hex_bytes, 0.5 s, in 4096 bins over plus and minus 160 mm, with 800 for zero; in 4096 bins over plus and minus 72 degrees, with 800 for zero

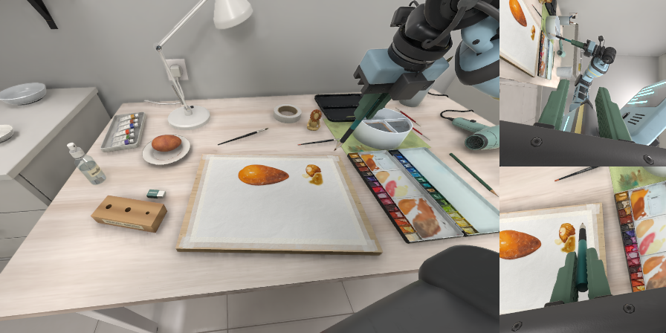R 234 210 366, -2 95 32, 99 -1 11, 11. L -301 125 29, 81 6 59, 17 -98 -14, 32. Base. Head -21 45. Camera 437, 0 71 71, 100 0 0

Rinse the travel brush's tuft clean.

B2DC018547A98468E3FFF800800800800800800B45800800800800800
